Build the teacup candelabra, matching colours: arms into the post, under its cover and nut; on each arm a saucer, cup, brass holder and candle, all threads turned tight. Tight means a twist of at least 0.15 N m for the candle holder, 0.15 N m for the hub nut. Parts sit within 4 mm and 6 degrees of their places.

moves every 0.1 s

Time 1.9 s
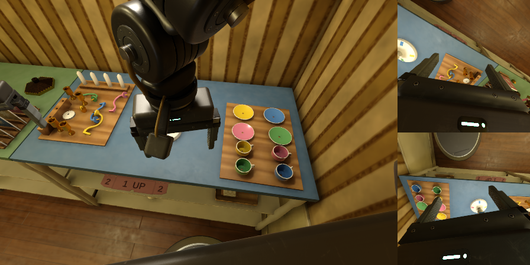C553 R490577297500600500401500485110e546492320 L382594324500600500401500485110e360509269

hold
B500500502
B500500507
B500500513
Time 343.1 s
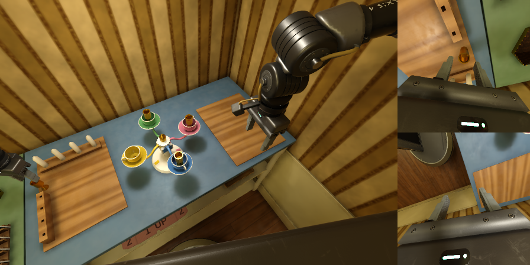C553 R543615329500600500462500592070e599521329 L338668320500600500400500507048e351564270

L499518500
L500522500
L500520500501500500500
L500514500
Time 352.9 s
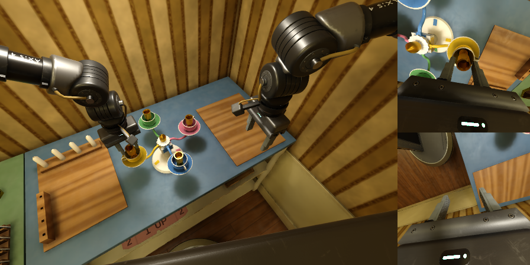C553 R543615329500600500462500592070e599521329 L438641336500600500416500445039e398530312

L500500499500496500500
L501501500500477500500
L501501500500456500500
L499500500500446500500
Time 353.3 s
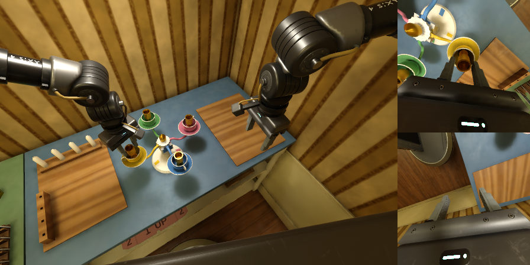C553 R543615329500600500462500592070e599521328 L438641336500600500446500416039e396532312

L499500500500445500500
L500500499500444500500
L501500500500445500500
L501501500500444500500e495508499
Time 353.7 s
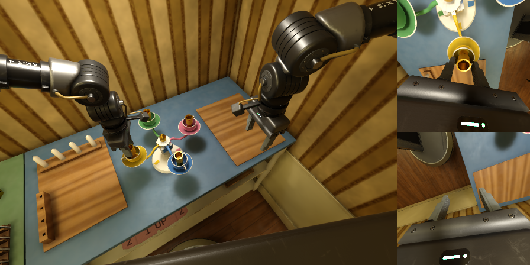C553 R543615329500600500462500592070e599521329 L438641336500600500525500403039e393537311

L500501500500443500500
L500500500500444500500
L500500500500445500500
L499500500500445500500
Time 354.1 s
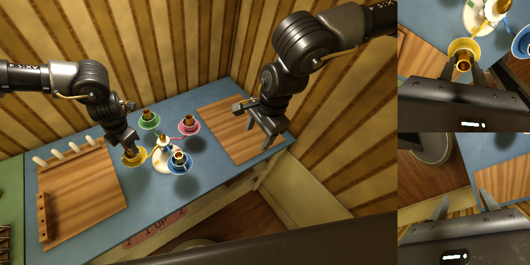C553 R543614329500600500462500592070e599521329 L438641336500600500588500452039e391541311

L500501499500445500500e497508499
L500500500500444500500
L500500500500444500500
L500500499500444500500
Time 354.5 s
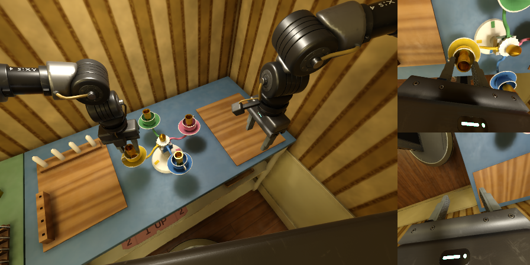C553 R543614329500600500462500592070e599521328 L438641336500600500595500531039e390545310

Re500499500 L500501499500445500500e498508499
L500501500500444500500
Re500499500 L501500500500444500500e500501500
Re500499500 L500500500500444500500e501497501
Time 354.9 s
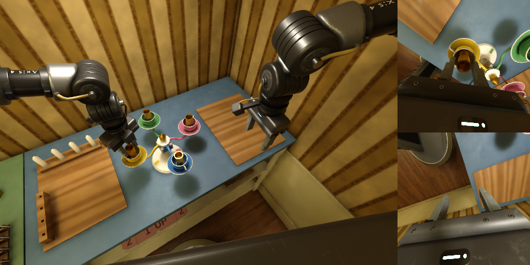C553 R543614329500600500462500592070e599521328 L438642336500600500542500591039e389548310

L500500500500444500500
L501500500500444500500e500500501
Re500500500 L500500499500444499500e501497500
L500500500500445499500
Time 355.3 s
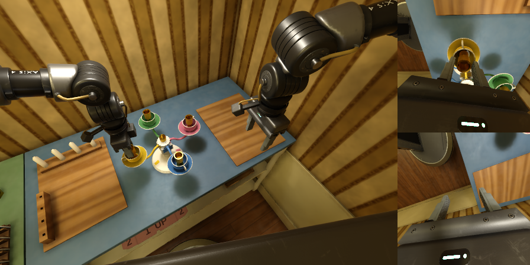C553 R543615329500600500462500592070e599521329 L438642336500600500462500593039e389547310

L500500500500444500500e499504500
L500500500499444500500e501498501
L500501499499445500500
L500501499500445500500e498505500
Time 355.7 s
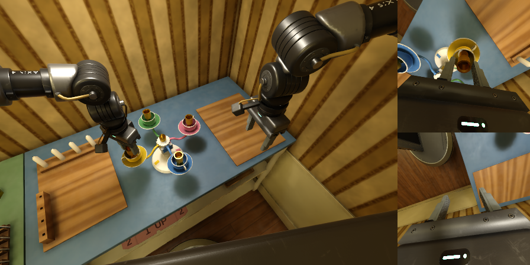C553 R543614329500600500462500592070e598521329 L438642336500600500407500536039e389548310

L500500500500448500461
L500500500500467500500
L500500500500487500500
hold
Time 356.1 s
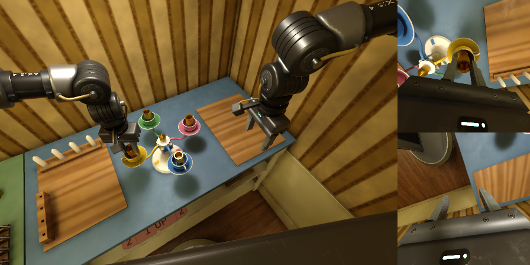C553 R543614329500600500462500592070e599521329 L438642336500600500400500497030e389550310

L500500500500504500500
L500500500500523500500
L500500500500544500500e501491502
L500500500500555500500
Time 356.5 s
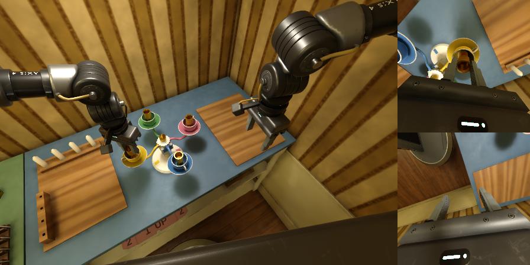C553 R543614329500600500462500592070e599521329 L438642336500600500408500538030e389549310

L501500500500557500500
L501500499500557500500e502491501
L501500500500557500500
L501500500500557500500e505489502
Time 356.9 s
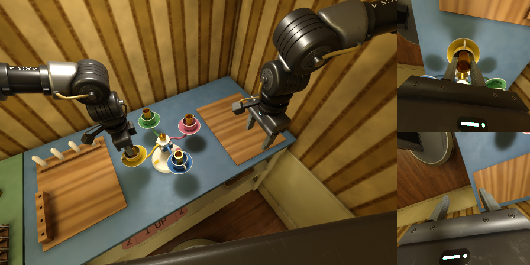C553 R543613329500600500462500592070e599520328 L438641336500600500467500594030e390544311

L501500500500556500500
L500500499500557500500
L500500499500557500500e504490501
L500500500499558501500
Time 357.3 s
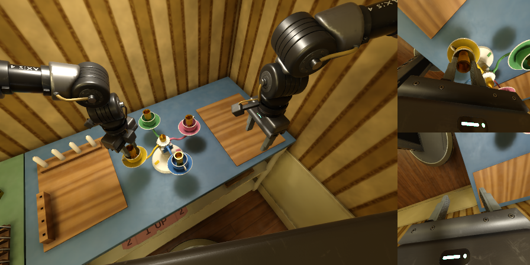C553 R543615329500600500462500592070e599521329 L438643336500600501547499588030e392541311

L500500500499557501500
L500500500500557500500e508490502
L500500500500557500500
L500500500500557500500
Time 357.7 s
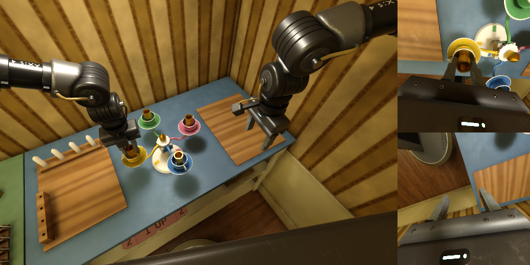C553 R543614329500600500462500592070e599521329 L438642336500600500597500525030e394536312

L500500500500557501500e502498501
L500500500501557500500
L500500500500557500500e500500500
L500500500500557500500e500502500
